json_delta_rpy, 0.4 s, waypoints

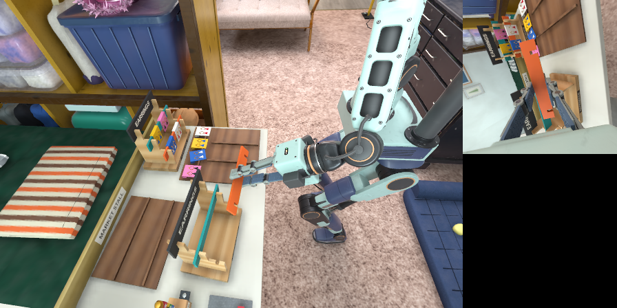R 446 342 149, 81 -10 -57, -57 3 -82, 29. Base. Camera 406 665 642, 12 -62 -77, -99 -10 -7

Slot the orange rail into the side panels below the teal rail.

{"arm": {"position": {"x": 20.5, "y": 114.0, "z": -23.7}, "rotation": {"roll": -0.6, "pitch": -27.6, "yaw": 0.0}, "grip": 0.14}, "base": {"forward": 0.0, "left": 0.1, "turn_left": 0.0}}
